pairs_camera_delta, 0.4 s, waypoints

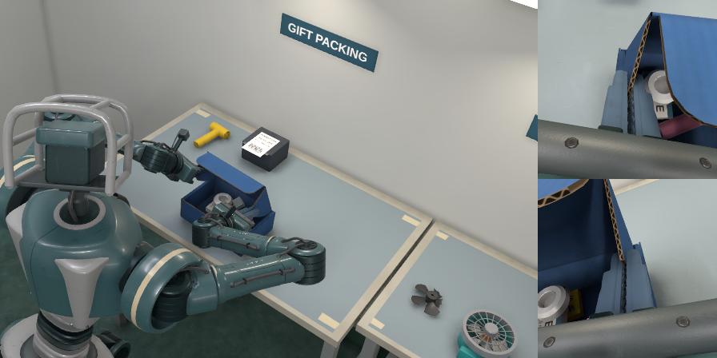R -44 90 1701, 56 -21 80, 76 52 -39, 2. L -205 -26 1779, 43 13 89, 70 57 -42, 3. Base. Camera 1312, 9 -76 -65

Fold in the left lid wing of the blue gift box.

R: position x=-2 y=-1 z=+2 rotation rx=-0.6 ry=-0.5 rz=-0.3 grip=-2 | L: position x=+1 y=+2 z=+2 rotation rx=-1.1 ry=+0.1 rz=-0.2 grip=-3 | base forward=+0 left=+0 turn_left=+0.0
